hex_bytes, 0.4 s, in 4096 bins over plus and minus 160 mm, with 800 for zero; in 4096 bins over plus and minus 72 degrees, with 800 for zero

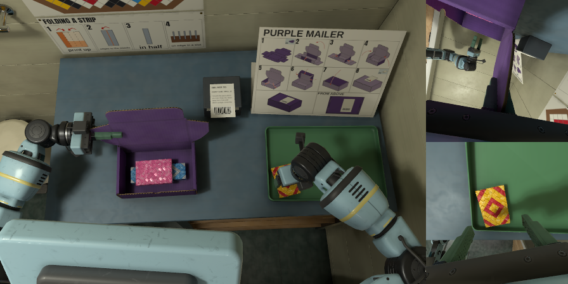R 219 1036 216, 0 100 1, 96 0 26, 88. L -280 970 338, 100 9 4, -6 13 99, 3. Base. Camera 1945, -1 95 30, 100 1 0

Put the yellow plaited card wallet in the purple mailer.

7F47FA8C67F47FE807399800800800800800800F53800800800
